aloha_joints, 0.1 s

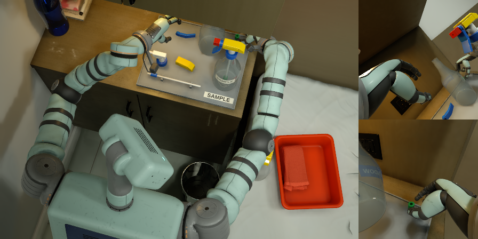R joints 84 37 -9 45 90 -70 27, 815 -195 813, 5 65 -76, 99 5 12, 13, tips 13 22 104, 13 57 106, 6 37 62. L joints 87 31 -22 106 55 -92 67, 672 6 989, 50 -33 -80, -77 27 -58, 44, tips 12 -11 105, 17 -68 105, 3 -68 105. Torso joints 70. Base. Camera 0 -189 2150, 33 8 -94, 26 -97 0
[1.519, 0.544, -0.390, 1.845, 0.965, -1.611, 1.171, 0.55, 0.012, -0.011, 0.105, 0.017, -0.068, 0.105, 0.003, -0.068, 0.105, 1.467, 0.637, -0.164, 0.787, 1.574, -1.230, 0.474, 0.16, 0.013, 0.022, 0.104, 0.013, 0.057, 0.106, 0.006, 0.037, 0.062, 0.070, 0.000, 0.000, 0.000]

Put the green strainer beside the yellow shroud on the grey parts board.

[1.519, 0.543, -0.390, 1.846, 0.965, -1.611, 1.171, 0.55, 0.012, -0.011, 0.105, 0.017, -0.068, 0.105, 0.003, -0.068, 0.105, 1.463, 0.623, -0.167, 0.777, 1.568, -1.214, 0.463, 0.16, 0.012, 0.022, 0.105, 0.013, 0.058, 0.105, 0.006, 0.037, 0.062, 0.070, 0.000, 0.000, 0.000]
